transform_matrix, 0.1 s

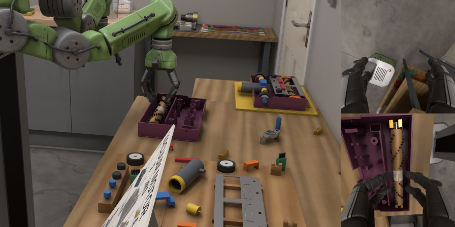R 381 75 79, 0 1 -100, -100 8 0, 32, tips 18 -24 147, 18 24 146, -18 24 146, -18 -24 146. L 90 529 57, 0 0 -100, 92 39 0, 126, tips 18 74 147, 18 -74 147, -18 -74 147, -18 74 147. Base. Camera 518 -1261 524, -7 93 -35, 99 9 4
right matrix: -0.076 -0.997 -0.001 0.381 -0.997 0.076 0.007 0.075 -0.007 0.001 -1.000 0.079; gripper: 0.032; thumb: 0.018 -0.024 0.147; index: 0.018 0.024 0.146; middle: -0.018 0.024 0.146; ring: -0.018 -0.024 0.146
left matrix: -0.393 0.919 -0.001 0.090 0.919 0.393 0.002 0.529 0.002 0.000 -1.000 0.057; gripper: 0.126; thumb: 0.018 0.074 0.147; index: 0.018 -0.074 0.147; middle: -0.018 -0.074 0.147; ring: -0.018 0.074 0.147
base: 0.000 0.000 0.000

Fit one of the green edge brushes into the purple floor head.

right matrix: -0.128 -0.992 -0.001 0.381 -0.992 0.128 0.006 0.067 -0.006 0.002 -1.000 0.081; gripper: 0.033; thumb: 0.018 -0.025 0.147; index: 0.018 0.025 0.146
left matrix: -0.393 0.919 -0.002 0.090 0.919 0.393 0.004 0.529 0.004 0.000 -1.000 0.057
